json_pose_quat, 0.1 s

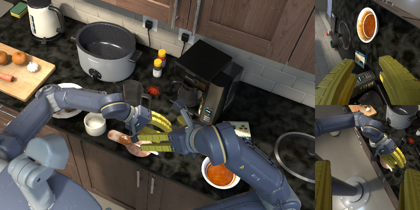R 320 -194 523, 24 71 -66, 87 -46 -18, 110. L 502 -138 219, 30 -75 -60, -42 46 -78, 40. Camera -181 -391 1365, 55 24 -80, 45 -89 5
{"right": {"position": [0.320, -0.194, 0.523], "rotation": [0.278, -0.798, -0.440, -0.303], "gripper": 0.110}, "left": {"position": [0.502, -0.138, 0.219], "rotation": [0.035, -0.265, 0.853, -0.448], "gripper": 0.040}}

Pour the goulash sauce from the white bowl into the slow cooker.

{"right": {"rotation": [0.279, -0.798, -0.440, -0.303]}, "left": {"position": [0.507, -0.182, 0.187], "rotation": [0.051, -0.216, 0.871, -0.438], "gripper": 0.030}}
